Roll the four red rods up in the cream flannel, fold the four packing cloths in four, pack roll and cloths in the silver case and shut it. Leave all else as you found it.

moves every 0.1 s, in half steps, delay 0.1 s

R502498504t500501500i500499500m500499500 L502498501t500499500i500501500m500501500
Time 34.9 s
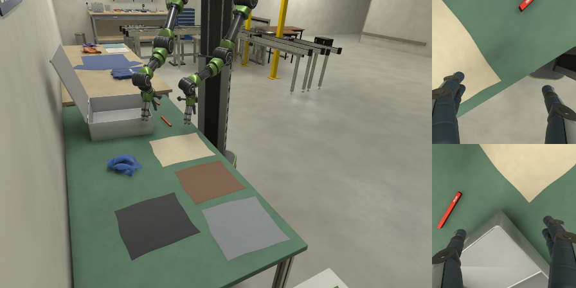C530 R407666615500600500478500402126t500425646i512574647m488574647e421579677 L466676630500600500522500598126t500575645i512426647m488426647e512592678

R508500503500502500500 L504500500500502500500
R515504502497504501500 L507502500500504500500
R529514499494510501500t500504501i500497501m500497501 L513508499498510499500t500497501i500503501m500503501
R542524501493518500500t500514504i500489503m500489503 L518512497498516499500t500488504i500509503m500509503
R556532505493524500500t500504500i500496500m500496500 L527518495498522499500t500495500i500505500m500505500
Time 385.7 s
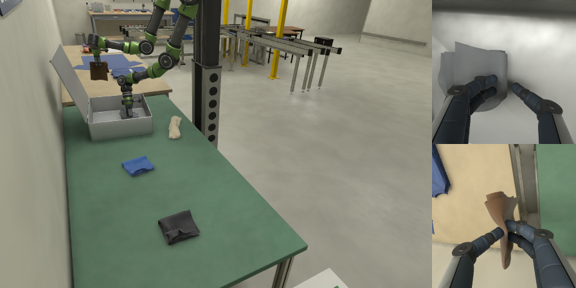C530 R282633753487594532534534412000t500492642i512509645m488510645e380594736 L362694657495599513537514408023t500520646i512481647m488481647e432594651

L508492479
L506484480500502500500
L504476479502504501500
L504470479502506501500
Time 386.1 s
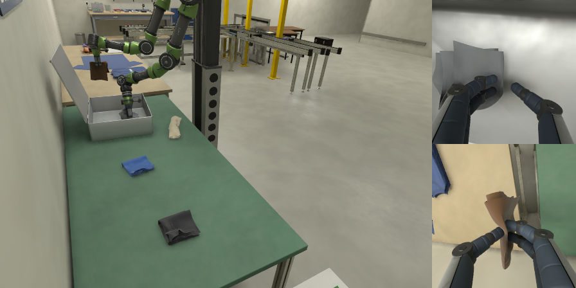C530 R282633753487594532534534412000t500492642i512509645m488510645e380594736 L362692654496599512537513408023t500520646i512481647m488481647e435595650

L504466479502508501500
L503462481502508501500
L504460479502510501500
L503456476501512503500
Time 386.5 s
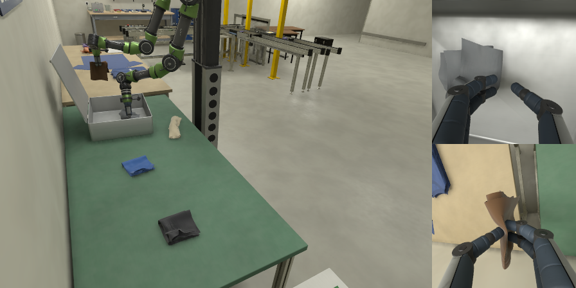C530 R282633753488594532534534412000t500492642i512509645m488510645e380594736 L362686650496599513532514406023t500520646i512481647m488481647e439597648

L504452474502514504500
L504444472503518507500
L504436467504520509500t500501500i500499500m500499500
L504432467504524509500
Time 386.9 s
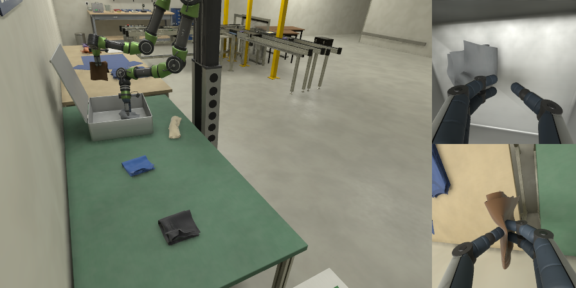C530 R282633753488594532534534412000t500492642i512509645m488510645e380594736 L363677646494599515523516404023t500520646i512481647m488481647e446599646

L505430465504524509500
L503434469504524509500
L504440472504522509500
L504454479504518509500
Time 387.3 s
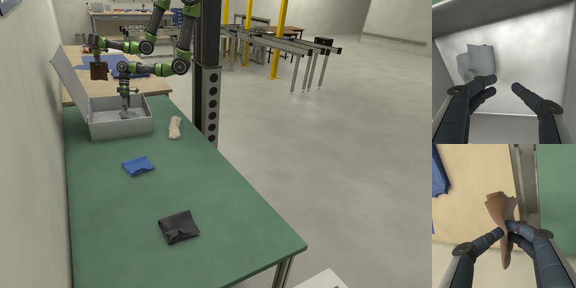C530 R282633753487594532534534412000t500492642i512509645m488510645e380594736 L363666641491598518508519402024t500521646i512480647m488480647e453600645

L503466483503514507500
L504480490
hold
hold
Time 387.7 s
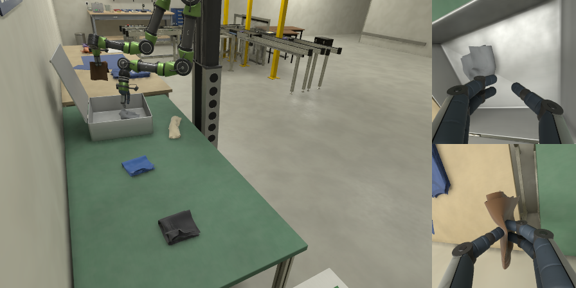C530 R282633753487594532534534412000t500492642i512509645m488510645e380594736 L363662639489597520502521402024t500521646i512480647m488480647e455600645

hold
L501502506502500501500t500499500i500502500m500501500
L502508515504502500500i500501500
L502516530508502498500
L504524543509504496500
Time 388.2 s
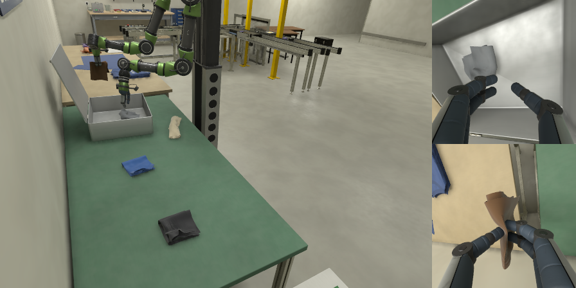C530 R282633753487594532534534412000t500492642i512509645m488510645e380594736 L363663641490597522501523403023t500521646i512481647m488481647e455600645

L503532556513504494500
L503538566516506493500
L502544572519506493500
L504546576519506493500
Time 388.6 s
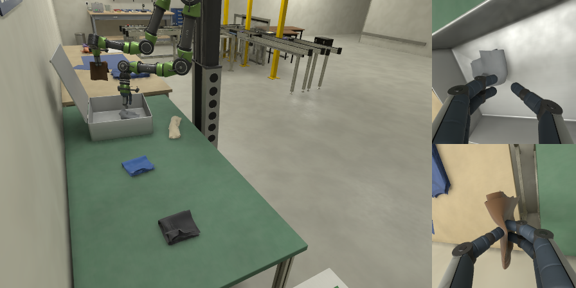C530 R282633753487594532534534412000t500492642i512509645m488510645e380594736 L363669651494595530499530405023t500520646i512481647m488481647e452600645

L501548577519506493500
L502550575518504495500
L501550569518504495500
L502548560515504495500
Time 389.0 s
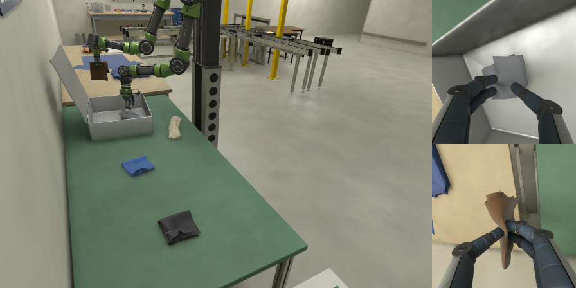C530 R282633753487594532534534412000t500492642i512509645m488510645e380594736 L363677664499592540498540408023t500520646i512481647m488481647e448599647

L503544547512502496500
L502540534508502498500
L503536521
L503532511
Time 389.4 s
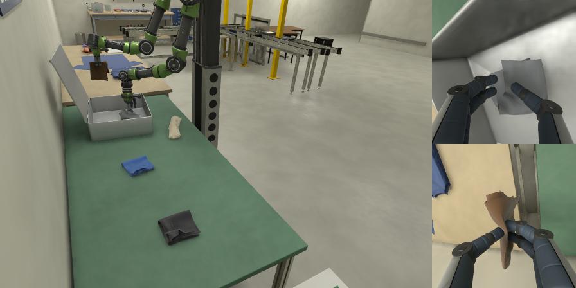C530 R282633753487594532534534412000t500492642i512509645m488510645e380594736 L363685671501589545498545411023t500520646i512481647m488481647e444598648

L501530506
L501528503500500500500
L502528501
L502524501
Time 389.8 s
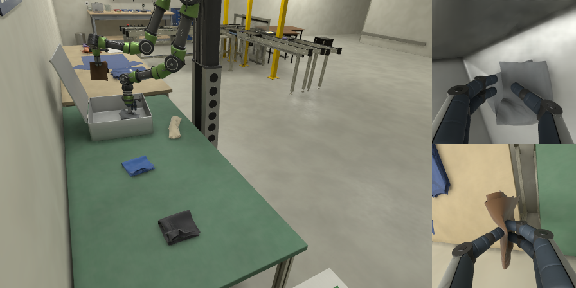C530 R282633753487594532534534412000t500492642i512509645m488510645e380594736 L363690672501589545498545411023t500520646i512481647m488481647e441597649

L502518501
L501512503
L498508506
L495502508
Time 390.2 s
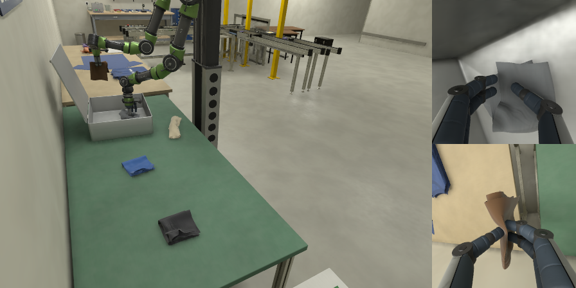C530 R282633753487594532534534412000t500492642i512509645m488510645e380594736 L362693673501589545498545411023t500520646i512481647m488481647e439597649

L491500514
L489498517
L487498520
L488500519
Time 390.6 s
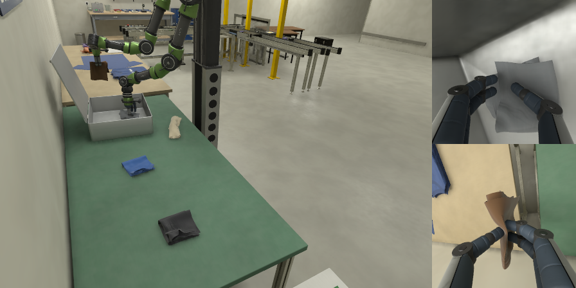C530 R282633753487594532534534412000t500492642i512509645m488510645e380594736 L361693675501589545498545411023t500520646i512481647m488481647e436596651

L488498516
L493498512
L496498507
hold
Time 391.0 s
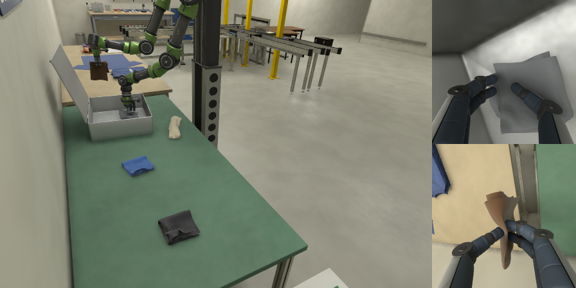C530 R282633753487594532534534412000t500492642i512509645m488510645e380594736 L359693678501589545498545411023t500520646i512481647m488481647e434595652

hold
hold
L501498503
L498498506
L494498513
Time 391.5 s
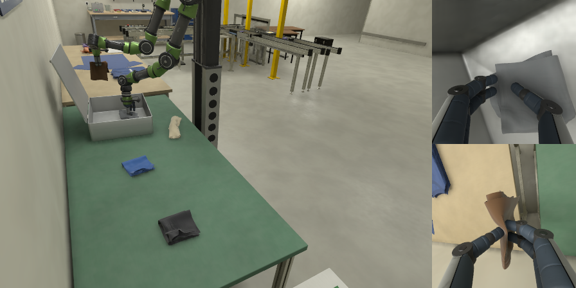C530 R282633753487594532534534412000t500492642i512509645m488510645e380594736 L358693678501589545498545411023t500520646i512481647m488481647e433594652

L491498518
L491498522
L491500522
L491498518
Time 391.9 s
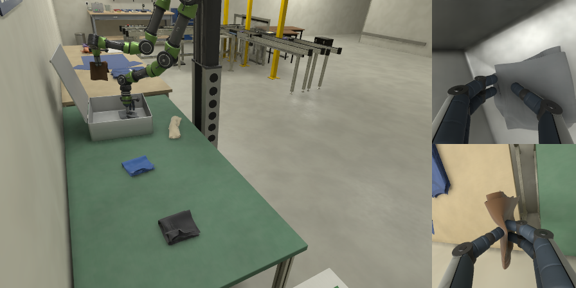C530 R282633753488594532534534412000t500492642i512509645m488510645e380594736 L356693682501589545498545411023t500520646i512481647m488481647e430593654

L494498513
L497494508
L500488504
L500480500
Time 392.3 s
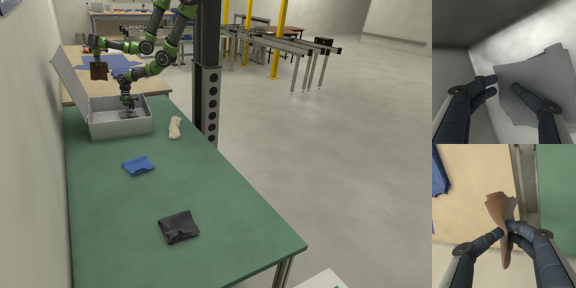C530 R282633753487594532534534412000t500492642i512509645m488510645e380594736 L355692683501589545498545411023t500520646i512481647m488481647e428592655

L503474499498500499500
L503468499
L503464499497500501500
L504462490497500501500
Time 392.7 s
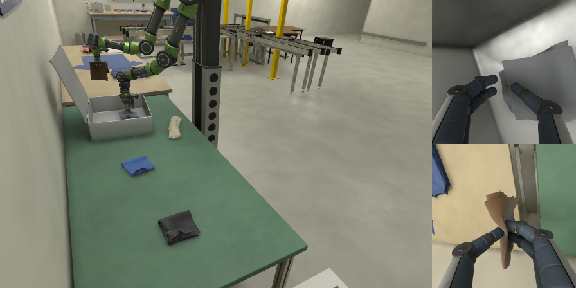C530 R282633753488594532534534412000t500492642i512509645m488510645e380594736 L355688683501590544498544410023t500520646i512481647m488481647e431593654

L503458481496502502500
L507452462495502504500
L512446444495504504500
L515440424494504506500
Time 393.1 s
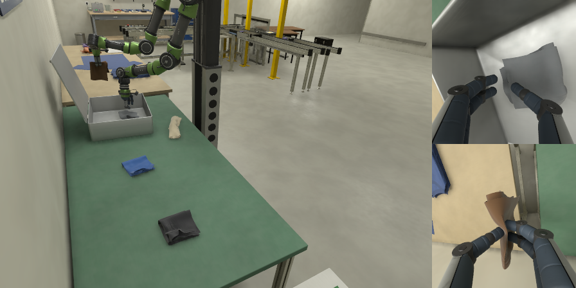C530 R282633753488594532534534412000t500492642i512509645m488510645e380594736 L356680678500591542496542409023t500520646i512481647m488481647e437596652

L516436411493504507500
L518434400492504509500
L519434394492504509500
L521434388492504509500
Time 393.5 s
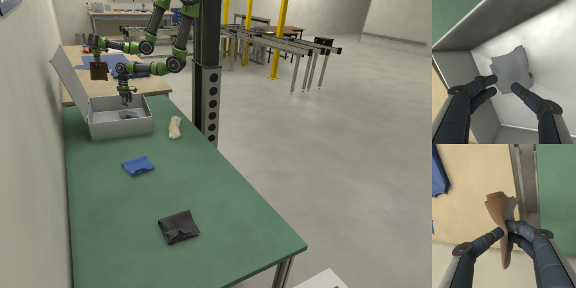C530 R282633753488594532534534412000t500492642i512509645m488510645e380594736 L358669662497592538492538408023t500520646i512481647m488481647e446599647

L521436388492504509500
L520440390492504509500
L520444397493504507500
L517450409493504507500
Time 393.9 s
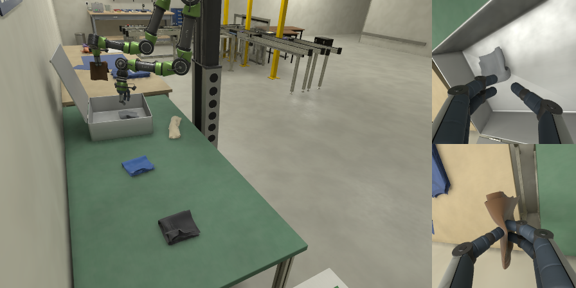C530 R282633753487594532534534412000t500492642i512509645m488510645e380594736 L361659644493594534488534407023t500520646i512481647m488481647e454600644

L516458422496504507500
L511468441497504505500
L509478459498502503500
L506488475
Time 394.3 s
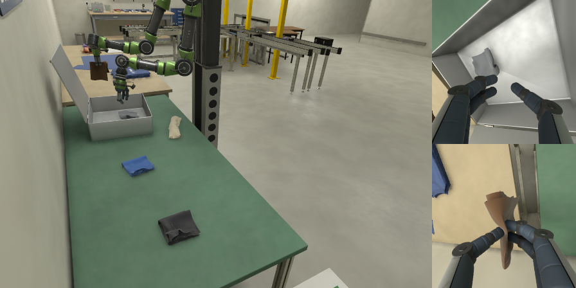C530 R282633753487594532534534412000t500492642i512509645m488510645e380594736 L363653633491594533485531406023t500520646i512481647m488481647e456600643

L505494489
hold
hold
hold
B500502500
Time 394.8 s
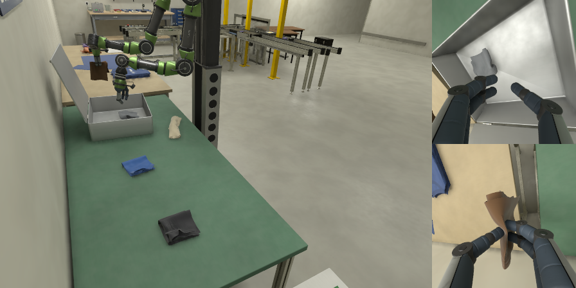C530 R282633753487594532534534412000t500492642i512509645m488510645e380594736 L363653632491594532485531406023t500520646i512481647m488481647e456600643

B501510500
B501520501
B502531501
B502541501
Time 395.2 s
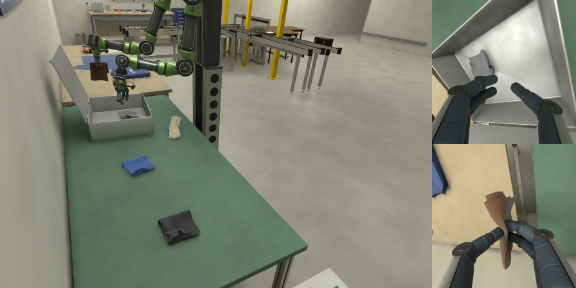C530 R285634747488594531534534412000t500492642i512509645m488510645e384594729 L366653625491594532485530406023t500520646i512481647m488481647e460600636

B503550501
B503556502
B504561502
B504564502
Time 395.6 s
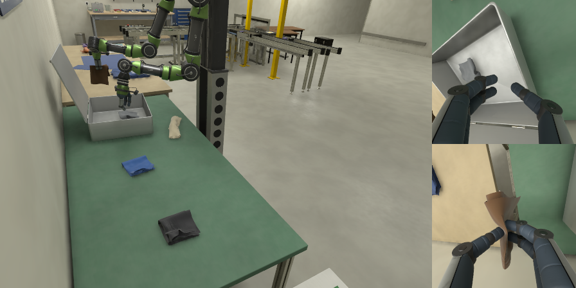C530 R295633723487594532534534413000t500492642i512509645m488510645e393594706 L377653602490594532486531406023t500520646i512481647m488481647e470600614

B504565502
B503565502
B503563501
B503559501
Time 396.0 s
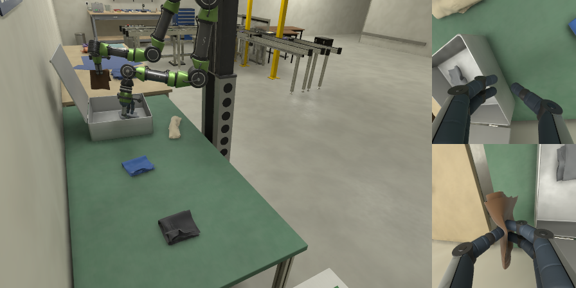C530 R307633696487594532535534413000t500492642i512509645m488510645e405594680 L389653576490594532486531406023t500520646i512481647m488481647e482600588

B503553502
B503546502
B503537501
B502528500
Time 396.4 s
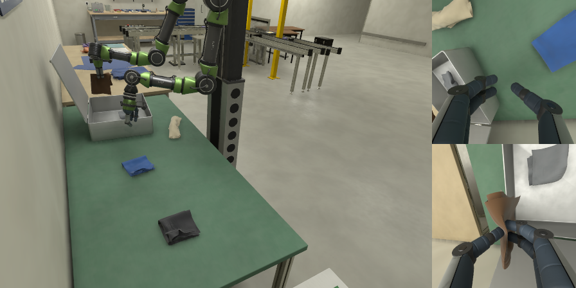C530 R316633676487594532535535413000t500492642i512509645m488510645e413594661 L398653556490594533486531406023t500520646i512481647m488481647e491600569

B501517500
B500507501
hold
hold
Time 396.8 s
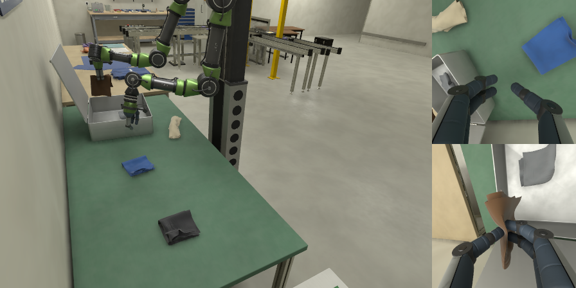C530 R317633672487594532535535413000t500492642i512509645m488510645e415594657 L400653552490594532487531406023t500520646i512481647m488481647e493600565

hold
hold
hold
hold
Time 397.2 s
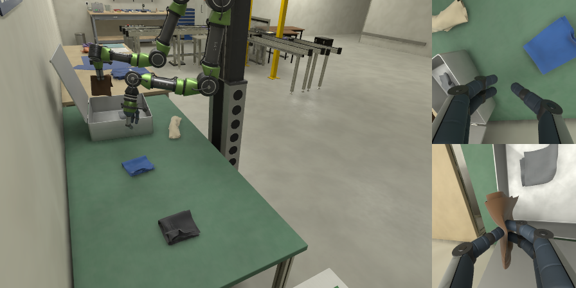C530 R317633673487594532535534413000t500492642i512509645m488510645e415594657 L400653553490594532487531406023t500520646i512481647m488481647e493600566

hold
hold
hold
hold
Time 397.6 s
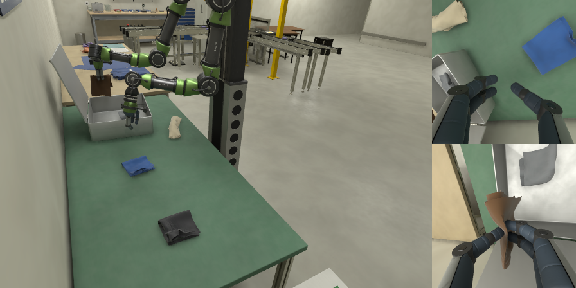C530 R317633673487594532535534413000t500492642i512509645m488510645e415594657 L400653552490594532487531406023t500520646i512481647m488481647e493600565

hold
hold
hold
hold
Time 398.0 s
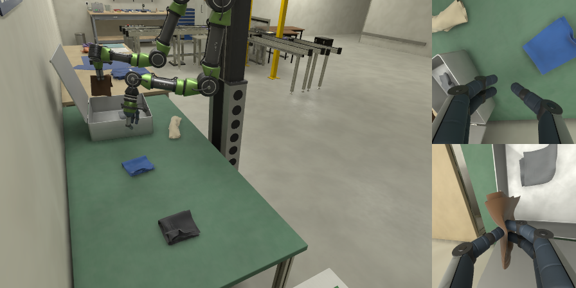C530 R317633673487594532535534413000t500492642i512509645m488510645e415594657 L400653552490594532487531406023t500520646i512481647m488481647e493600565

hold
hold
hold
hold
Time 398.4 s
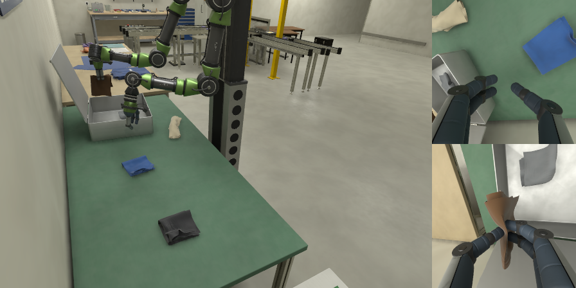C530 R317633673487594532535534413000t500492642i512509645m488510645e415594657 L400653552490594532487531406023t500520646i512481647m488481647e493600565

R503504499 L503504499
R503516499e498518499 L503518499e498518499
R503534499e498536499 L503534499e498536499
R504552500e498550499 L503552499e498550499
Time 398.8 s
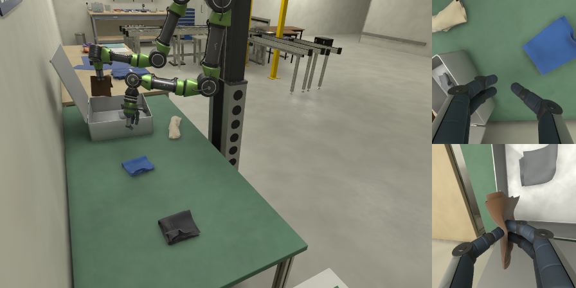C530 R317636673487594532535534413000t500492642i512509645m488510645e415596657 L400656552490594532487531406023t500520646i512481647m488481647e493603565

R503560499e498554499 L502562501e498554499
R503562499e498554499 L502564501e498554499
R503556499e498554499 L502558501e498554499
R503552499e498554499 L503552499e498554499
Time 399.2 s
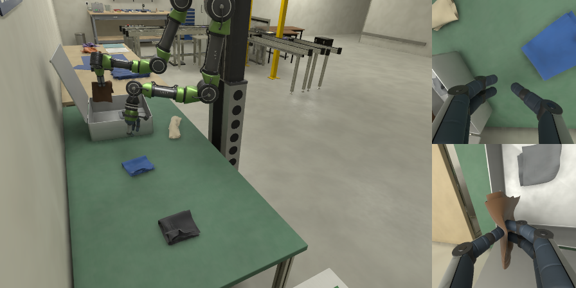C530 R317646673487594532535534413000t500492642i512509645m488510645e416605657 L400666552490594532487531406023t500520646i512481647m488481647e493612565

R504552500e498554499 L503552499e498554499
R503550502e498554499 L503552499e498554499
R502548501e497554501 L503550499e498554499
R502538501e496552500 L503540499e497554501
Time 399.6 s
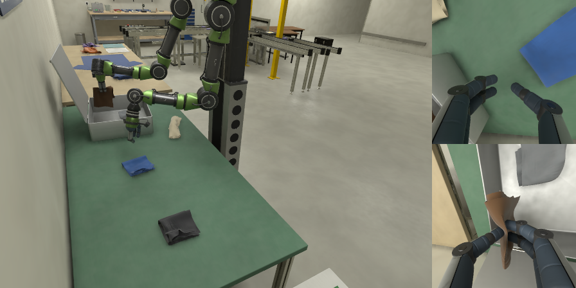C530 R317655673487594532535534413000t500492642i512509645m488510645e416614657 L400675552490594532487531406023t500520646i512481647m488481647e493621565

R503522499
R503508499
hold
hold
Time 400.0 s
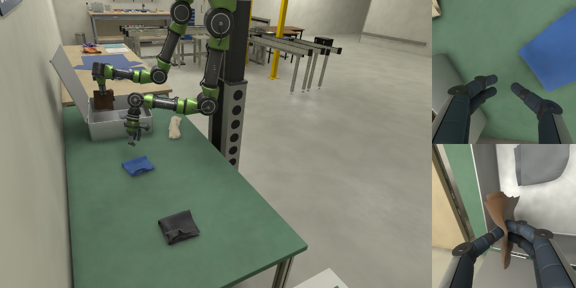C530 R317658673487594532535534413000t500492642i512509645m488510645e415619657 L400677552490594532487531406023t500520646i512481647m488481647e493625565

hold
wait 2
R502500501
R500504504502500501500
R497508512506498502500
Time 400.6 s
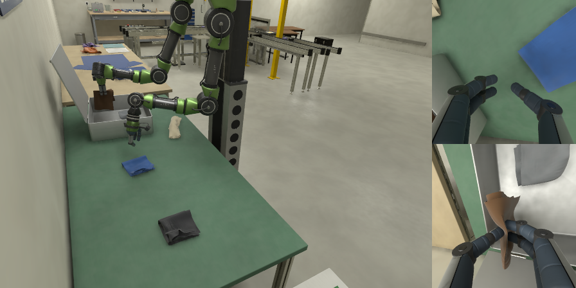C530 R317658673487594532535535413000t500492642i512509645m488510645e415619657 L400678552490594532487531406023t500520646i512481647m488481647e493625565

R492516521510498504500
R488524530511500505500
R483532534513500506500
R482536536515500507500
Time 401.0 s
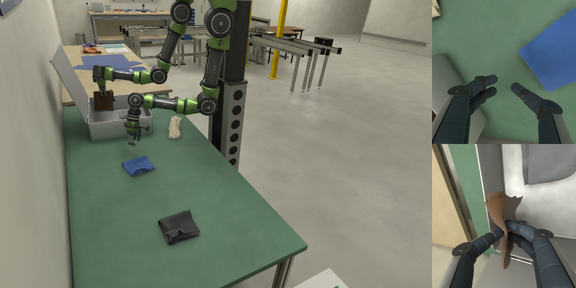C530 R315662677485592537535540415000t500492642i512509645m488510645e415619658 L400678552490594532487531406023t500520646i512481647m488481647e493625565

R485536531513500506500
R491532522511500505500
R498528511
R504526498
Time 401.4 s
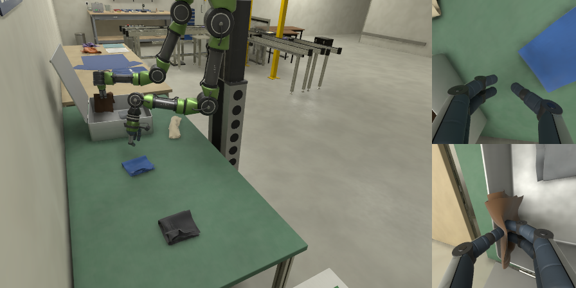C530 R312668682482588543534547418000t500492642i512509645m488510645e413618658 L400678552490594532487531406023t500520646i512481647m488481647e493625565

R509524486
R511522479
R513522475
R513522472
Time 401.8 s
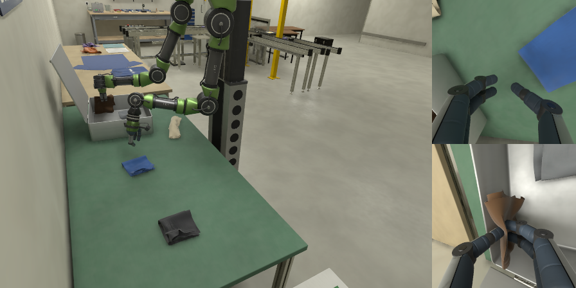C530 R314672679482588544534547419000t500492642i512509645m488510645e414618657 L400678552490594532487531406023t500520646i512481647m488481647e493625565

R514522471
R514524471
R515524469
R515526469
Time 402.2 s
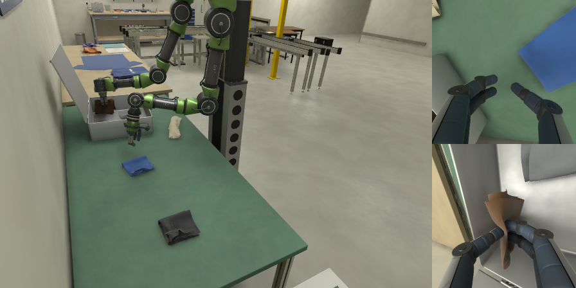C530 R315676674482588544534547419000t500492642i512509645m488510645e414618655 L400678552490594532487531406023t500520646i512481647m488481647e493625565

R515526469
R515526469
R515526469
R515524469
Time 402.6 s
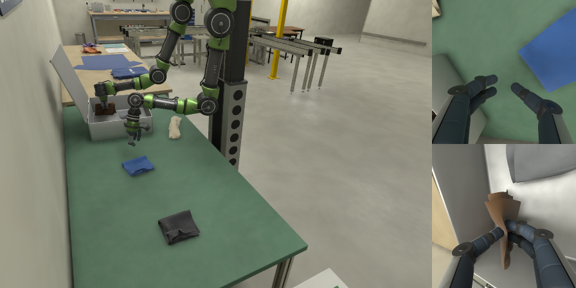C530 R318681669482588544534547419000t500492642i512509645m488510645e414618654 L400678552490594532487531406023t500520646i512481647m488481647e493625565

R515526469
R515526469
R516528467
R516528467
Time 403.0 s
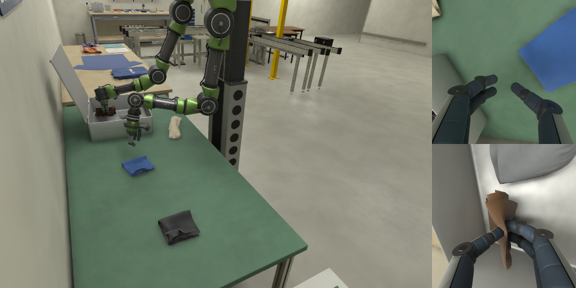C530 R320686664482588544534547419000t500492642i512509645m488510645e414617652 L400678552490594532487531406023t500520646i512481647m488481647e493625565

R516526467
R515526469
R514524471
R512522474
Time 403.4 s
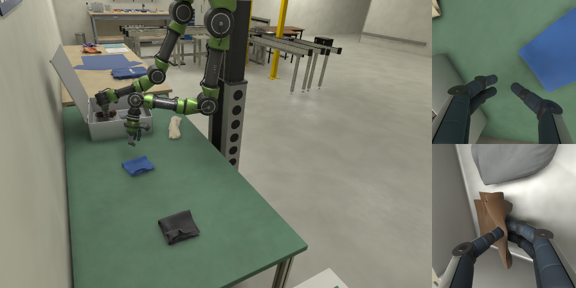C530 R322690659482588544534547419000t500492642i512509645m488510645e412617649 L400678552490594532487531406023t500520646i512481647m488481647e493625565

R510516480
R507510488
R504504493
hold
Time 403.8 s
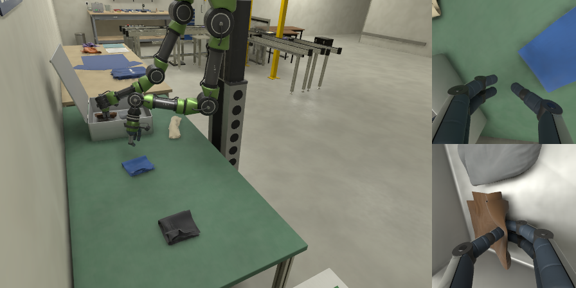C530 R323693656482588544534547419000t500492642i512509645m488510645e412616648 L400678552490594532487531406023t500520646i512481647m488481647e493625565

hold
R503498499
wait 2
R503498499498500499500t500511495i500491496m500490496
R504498498496500500500t500499499i500502499m500501499
R502500497492500497500t500485503i500514502m500513502
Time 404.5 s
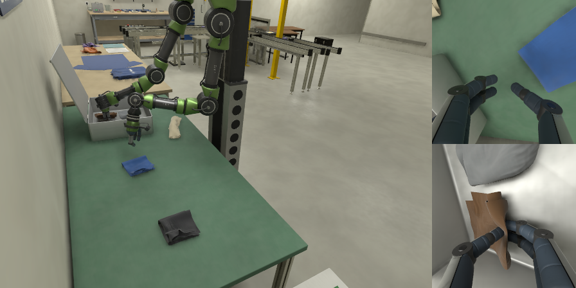C530 R323693656482589543534546418001t500492642i512509645m488510645e412616648 L400678552490594532487531406023t500520646i512481647m488481647e493625565

R503500495489500495500t500480503i500518502m500517502
R504498493485500493500t500481503i500517502m500516502
R507498493483500494500t500490501i500509500m500509500
R507498493481500493500i500503500m500503500
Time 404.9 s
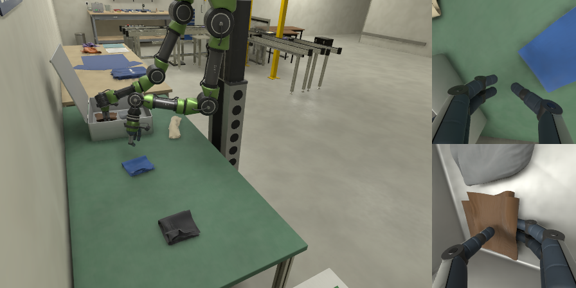C530 R323693654485592536535539415036t500473645i512527647m488526647e413617649 L400678552490594532487531406023t500520646i512481647m488481647e493625565

R507498493481500493500
R505494492483500494500
R505494492484500495500
R504494493487500494500
